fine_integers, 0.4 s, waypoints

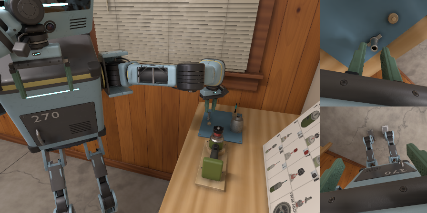R 299 2 370, 0 0 -100, 0 -100 0, 110. L 144 691 62, 0 0 -100, -13 -99 0, 26. Base. Camera 930 72 615, -80 35 -48, 40 92 -1
29885,193,37045,31402,21,40,11000,14392,69079,6233,31314,-2117,-7,2639,0,0,0

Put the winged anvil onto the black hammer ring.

29883,205,37044,31401,21,39,11000,14330,69049,3789,31307,-2117,-9,2639,-12,9,1
